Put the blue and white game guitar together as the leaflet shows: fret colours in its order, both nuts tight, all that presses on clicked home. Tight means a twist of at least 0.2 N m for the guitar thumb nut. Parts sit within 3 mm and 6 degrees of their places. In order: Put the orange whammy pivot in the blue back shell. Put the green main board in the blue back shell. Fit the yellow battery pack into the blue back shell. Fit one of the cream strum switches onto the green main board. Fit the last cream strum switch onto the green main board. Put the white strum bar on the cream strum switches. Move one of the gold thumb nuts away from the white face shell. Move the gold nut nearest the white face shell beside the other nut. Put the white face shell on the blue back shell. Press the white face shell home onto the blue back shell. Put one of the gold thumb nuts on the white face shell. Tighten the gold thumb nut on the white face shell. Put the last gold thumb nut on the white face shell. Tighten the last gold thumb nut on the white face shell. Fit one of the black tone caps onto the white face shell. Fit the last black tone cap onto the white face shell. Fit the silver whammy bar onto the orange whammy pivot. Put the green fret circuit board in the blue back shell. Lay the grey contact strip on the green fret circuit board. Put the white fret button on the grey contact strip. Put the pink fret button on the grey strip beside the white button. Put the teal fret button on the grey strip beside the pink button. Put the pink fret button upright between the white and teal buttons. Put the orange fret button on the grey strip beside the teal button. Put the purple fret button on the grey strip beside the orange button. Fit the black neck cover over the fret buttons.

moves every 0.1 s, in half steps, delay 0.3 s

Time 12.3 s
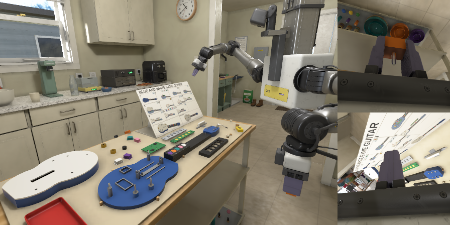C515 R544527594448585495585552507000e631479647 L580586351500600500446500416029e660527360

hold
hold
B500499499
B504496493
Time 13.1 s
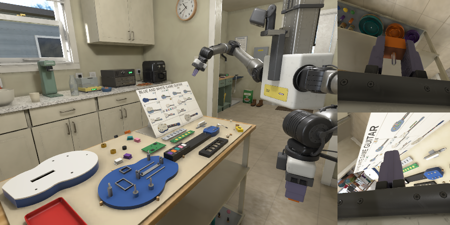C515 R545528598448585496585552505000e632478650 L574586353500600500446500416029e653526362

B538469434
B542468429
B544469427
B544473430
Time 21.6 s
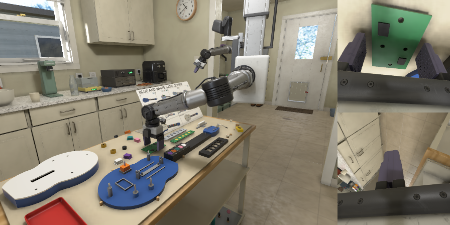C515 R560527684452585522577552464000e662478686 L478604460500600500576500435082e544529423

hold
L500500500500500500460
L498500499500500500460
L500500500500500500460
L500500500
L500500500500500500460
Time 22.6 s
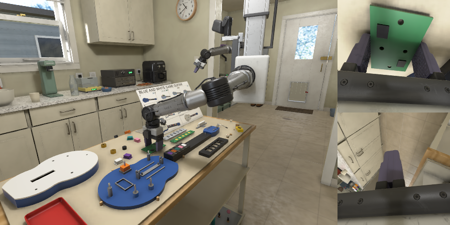C515 R560527684452585522577552464000e662478687 L477604460500600500576500435067e544529423

L488456487502504501500
L476446472500508500500
L460446455500510500500
L450454443500512500500
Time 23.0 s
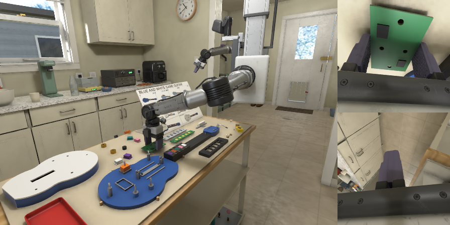C515 R560527684452585522577552464000e662478687 L476599459500600500575500434067e545528422

L445460436500512500500
L445466436500510500500
L449470441499510502500
L459476452499508502500
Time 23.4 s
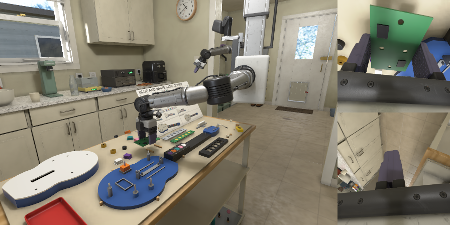C515 R560527684452585522577552464000e662478687 L468589449500600501570500428067e543527424

L472486470497506501500
L485494486
hold
hold
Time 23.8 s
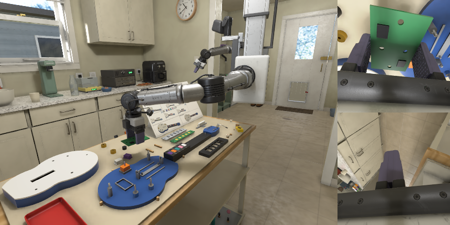C515 R560527684452585522577552464000e662478687 L457583437500600500565500424067e538527427

L501500498
hold
B500500505
B500500519
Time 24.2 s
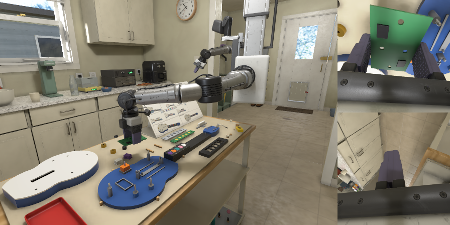C515 R560527684452585522577552464000e662478686 L457583436500600500564500423067e538527428

B500500537
B500500549
B500500549
B500500538
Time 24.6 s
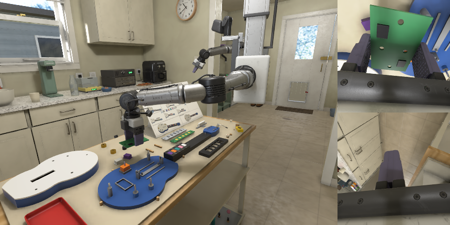C515 R552527680451585519579552468000e654478688 L463583427500600500568500427067e545527423

B500500520
hold
hold
hold
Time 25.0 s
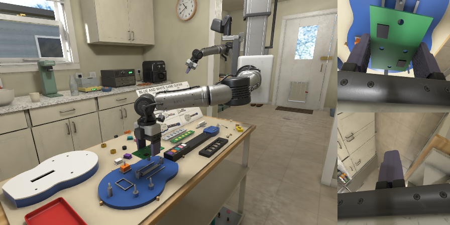C515 R538528670450585514582552477000e638478690 L479583408500600500576500436067e560527414

hold
hold
hold
L500514500
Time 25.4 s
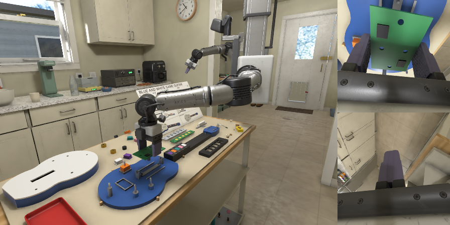C515 R538527670449585514582552477000e639478690 L478583409500600500576500435067e559527414

L500530500
L499540502
L500544500
L500536500
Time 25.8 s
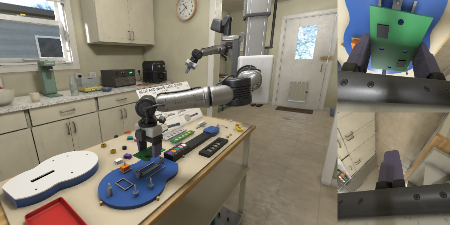C515 R538527670449585514582552477000e639478690 L478586409500600500576500435067e559528414

L500522500
hold
hold
hold
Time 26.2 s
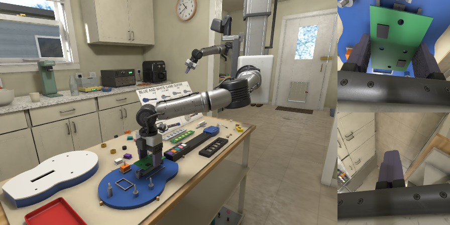C515 R538527670449585514582552477000e639478690 L478594409500600500576500435067e558530415

L500500500
L500502500
L500510500
L500520500
L500526500500502500500
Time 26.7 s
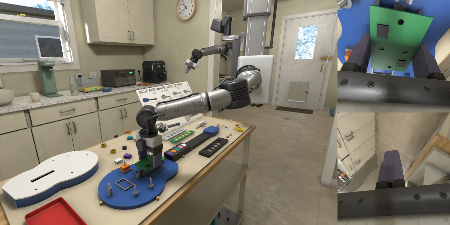C515 R538527670449585514582552477000e639478690 L478594409500600500576500435067e558530415

L500528500
L500524500
L500518500
L500512500
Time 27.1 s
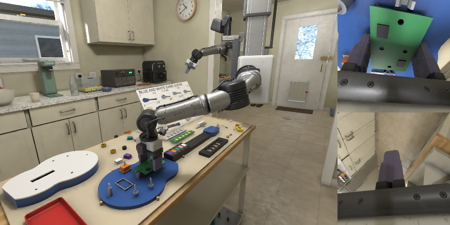C515 R538527670449585514582552477000e639478690 L478600409500600500576500435067e557531416

L500508500
L500504500
L500502500
hold
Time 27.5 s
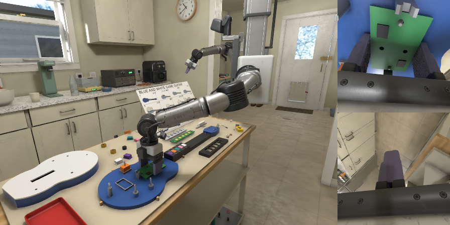C515 R538527670449585514582552477000e639478690 L478602409500600500576500435067e556532416

hold
L500502500500500500510
hold
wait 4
L500494500
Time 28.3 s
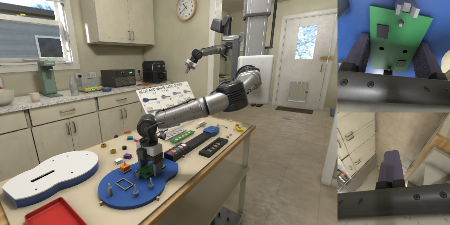C515 R538527670449585514582552477000e639478690 L478602409500600500576500435077e556532416

L500482500500502500500
L501458503500512500500
L502432510503526499500
L511422528503536499500
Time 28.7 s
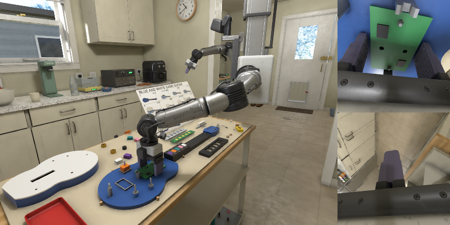C515 R538527670449585514582552477000e639478690 L478601409500600500575500434077e556532416

L521428556503542499500
L530450578503544499500
L535476594503546499500
L538494602503546499500
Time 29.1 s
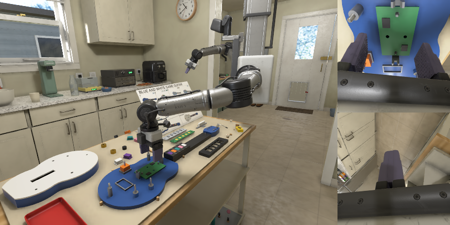C515 R538527670449585514582552477000e639478690 L481584418500600501553501415077e561528413

L539504605505546498500
L539506605505546498500
L539506605504546500500
L541506606504546500500
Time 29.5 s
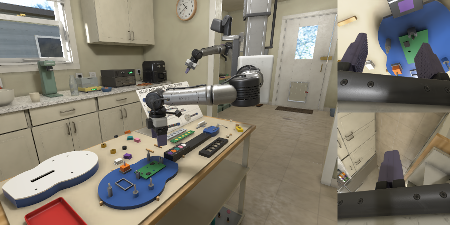C515 R538527670449585514582552477000e639478690 L490582439501600503521503402077e565527411

L541508606504546500500e483498507
L539508605504546500500e475496510
L539506605506546501500
L540506603504546500500
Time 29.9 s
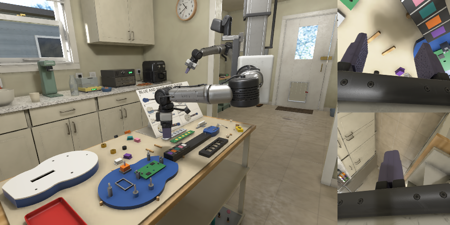C515 R538527670449585514582552477000e638478690 L497583459502600505491505401077e564528412

L540506603504546500500
L542506602505546503500
L548504600505546503500e457506528
L554504597505546503500e453504535
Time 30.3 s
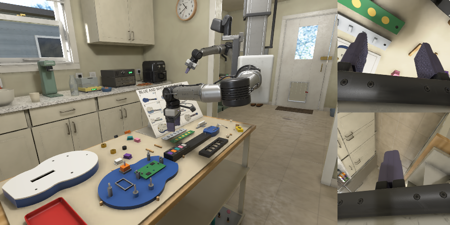C515 R538527670449585514582552477000e638478690 L507585484503600507453508412077e556528416

L556504593505544503500e452506538
L559504591505544503500e450506542
L560504589505546503500
L563504588505546503500
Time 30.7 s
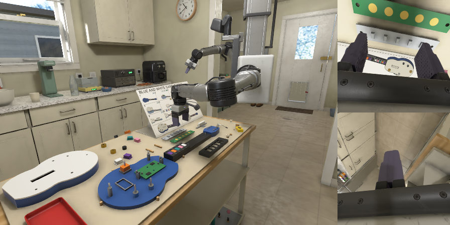C515 R538528670449585514582552477000e638478690 L519586506504599509426509434077e546530423

L565504589505546503500
L565504589505544503500
L565506589505544503500e439512586
L565506589504546504500
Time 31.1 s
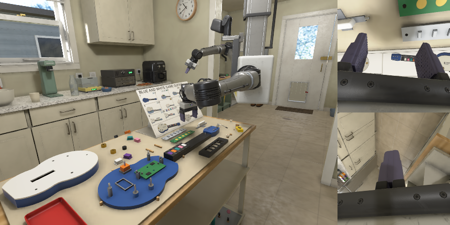C515 R538527670449585514582552477000e639478690 L533586525505599511407509464077e533533436

L565504589504546504500
L566504587505546503500
L566504587506544505500
L564504586506544505500
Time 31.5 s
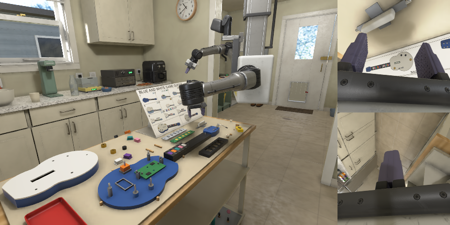C515 R538527670449585514582552477000e638478690 L547588544506599513400506498077e520536458

L560504584506544505500
L552502571505536503500e487504601
L535502547504524502500
L519500525504514502500
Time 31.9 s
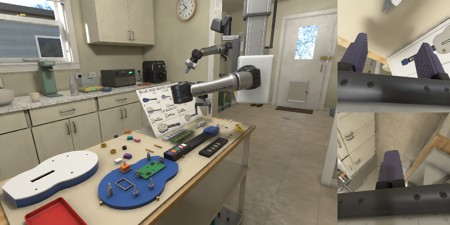C515 R538527670450585514582552477000e638478690 L561588563506599515405502531077e514540485

hold
L502500501500500500500
hold
hold
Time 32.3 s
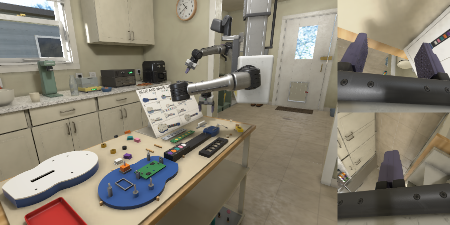C515 R538527670449585514582552477000e638478690 L565589568507598516408500539077e513540495

B497502503
B489506511
B477511522
B465516533
B455522543
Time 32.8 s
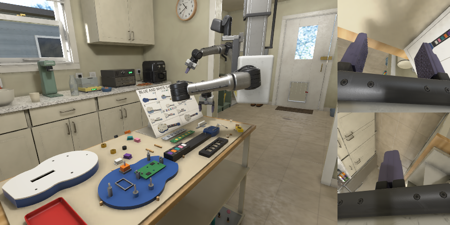C515 R538527668449585513582553479000e638478688 L565588566506598516407500538077e515540492

L504502497 B450528549
B448531552
B449533553
B453534551
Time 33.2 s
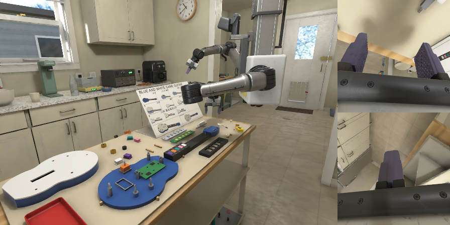C515 R540527642448585507585552489000e636478675 L580589544505599517403500526077e538540465

B459531545
B467527537
B478520527
B488512516
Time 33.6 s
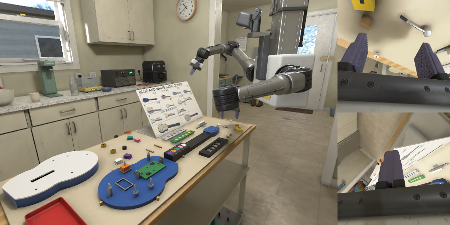C515 R544528611448585499585552500000e634478655 L597589519502599517401500512077e570540432

hold
hold
hold
hold
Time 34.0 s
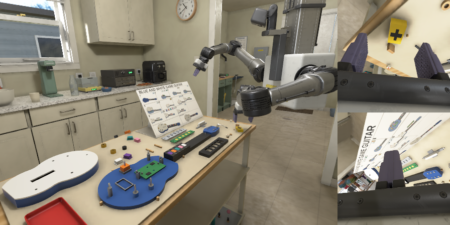C515 R546528594448585496585552506000e634478647 L606589507501599517400500505077e581540421

hold
hold
hold
L498506504500500500469
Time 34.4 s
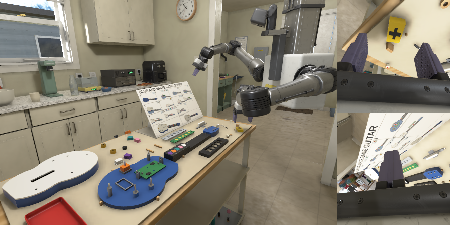C515 R546528595448585496585552506000e633478647 L605589508501599517400500506077e581540422

L499514506
L499524511
L497528514
L496530516
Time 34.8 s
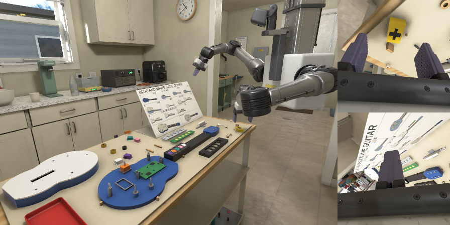C515 R546527595448585496585552506000e634478647 L605590508501599517400500505077e581541422

L495532513
L499532511
L500530509502498501500
L500522504
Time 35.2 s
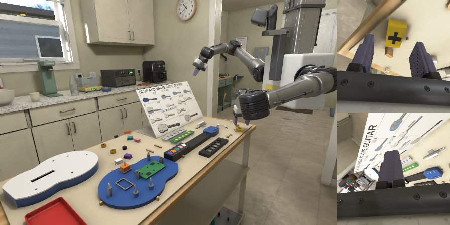C515 R546527595448585496585552506000e634478647 L604597511501599517400500505046e581546425

L499514502500500500500
hold
hold
L500500500
